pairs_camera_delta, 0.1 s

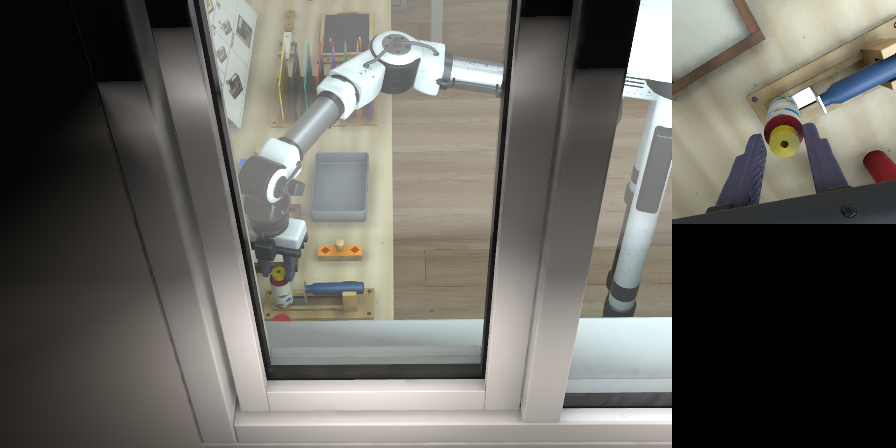R -101 83 1759, 7 68 73, 96 16 -24, 34. Base. Camera 1433, -6 -68 -73

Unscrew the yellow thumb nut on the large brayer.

position x=+0 y=+0 z=+0 rotation rx=+0.0 ry=-0.2 rz=-0.1 grip=-34 | base forward=+0 left=+0 turn_left=+0.0
